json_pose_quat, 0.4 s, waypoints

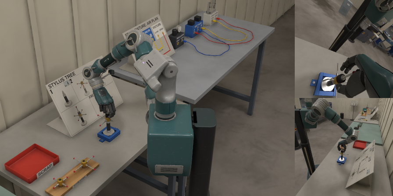R 331 -459 143, -2 0 -100, -62 78 1, 36, tips 15 21 124, 24 72 125, 6 72 125, -10 40 62, -22 39 56. Base. Camera 73 1217 1314, 3 -84 -54, -100 -4 1
{"arm": {"position": [0.331, -0.459, 0.143], "rotation": [0.011, 0.330, -0.944, -0.002], "gripper": 0.036, "thumb": [0.015, 0.021, 0.124], "index": [0.024, 0.072, 0.125], "middle": [0.006, 0.072, 0.125], "ring": [-0.010, 0.040, 0.062], "little": [-0.022, 0.039, 0.056]}, "base": [0.000, 0.000, 0.000]}

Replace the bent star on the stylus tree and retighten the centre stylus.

{"arm": {"position": [0.331, -0.456, 0.143], "rotation": [0.008, -0.123, -0.992, -0.004], "index": [0.024, 0.073, 0.125], "ring": [-0.010, 0.039, 0.065], "little": [-0.021, 0.039, 0.059]}, "base": [0.000, 0.000, -0.001]}
